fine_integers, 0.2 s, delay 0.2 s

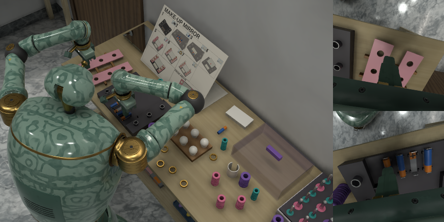R 418 -55 45, 0 0 -100, 47 88 0, 0. L 547 200 105, -1 0 -100, 48 88 0, 0. Base. Camera -487 -637 1438, 56 24 -79, 40 -92 0
41782,-5504,4475,-7648,-30453,-20,0,54664,19989,10475,-7696,-30397,-46,0,0,0,0

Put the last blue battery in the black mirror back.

42861,-9659,10502,-7526,-30516,-45,1500,54565,19993,10629,-7705,-30415,-60,47,-2,1,1
